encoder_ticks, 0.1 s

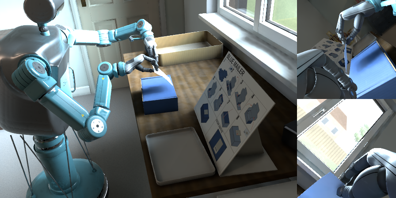R joints 50 11 -59 121 -43 -80 57, 581 -22 927, 82 0 -57, 57 1 82, 0, tips 15 43 124, 22 53 124, 5 54 125. L joints 73 46 -46 88 109 -65 -49, 587 161 887, 9 -37 -93, -22 90 -38, 0, tips 14 -39 124, 22 -48 125, 4 -50 125. Torso joints 165. Base. Camera 519 -1191 1457, 1 86 -50, 99 -7 -10
2612,2175,1372,3424,1555,1142,2692,0,15,43,124,22,53,124,5,54,125,2875,2569,1526,3055,3290,1304,1490,0,14,-39,124,22,-48,125,4,-50,125,165,0,0,2048

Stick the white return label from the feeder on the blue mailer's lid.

2608,2177,1370,3421,1551,1145,2697,0,16,57,118,20,42,119,4,47,121,2881,2560,1521,3050,3283,1303,1494,0,15,-42,123,22,-50,125,4,-50,125,165,0,0,2048
